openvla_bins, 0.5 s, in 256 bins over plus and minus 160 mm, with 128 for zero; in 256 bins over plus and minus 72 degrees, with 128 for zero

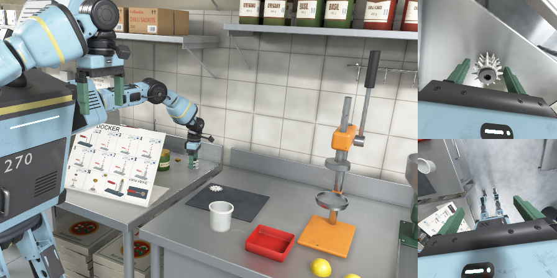R -258 -83 886, -5 95 30, -43 25 -87, 110. L -78 124 1824, -5 95 30, -21 28 -94, 74. Base. Camera 684, 5 -95 -29

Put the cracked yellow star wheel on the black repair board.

128 128 128 128 128 128 255 116 53 117 128 128 128 171 128 128 128
